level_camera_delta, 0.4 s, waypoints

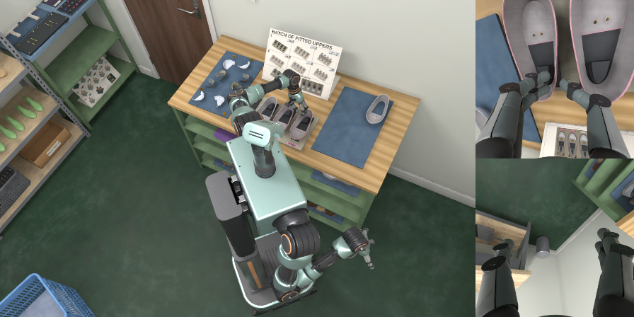R 317 1560 430, 35 93 12, -7 -10 99, 126, tips 0 -75 146, 12 74 147, -12 74 147. L 107 1643 1199, 17 97 -18, -72 25 65, 14, tips 0 16 146, 12 -15 147, -12 -15 146. Base. Camera 1726, -12 86 49, 99 14 0

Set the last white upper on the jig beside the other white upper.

R500500500502501500500 L500495500500500500504t500503500i500497500m500497501 B500500500
